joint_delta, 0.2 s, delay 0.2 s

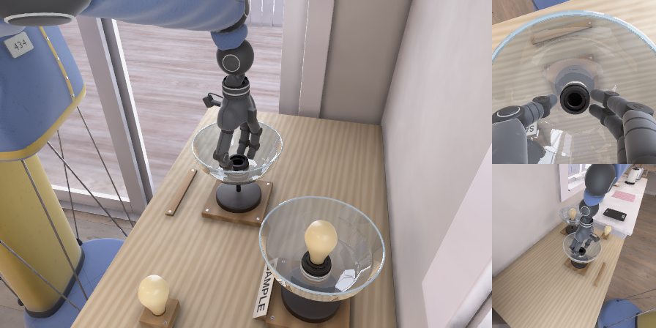R joints 114 32 -119 118 -68 11 111, 665 -134 151, -1 0 -100, 47 88 -1, 56, tips 0 -40 177, 15 38 178, -15 39 178. Torso joints 724. Base. Camera 743 -850 713, -6 78 -63, 100 7 -1

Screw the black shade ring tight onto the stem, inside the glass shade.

R508495488498509503072501t500499500i500500500m500501500 T501 B500500500
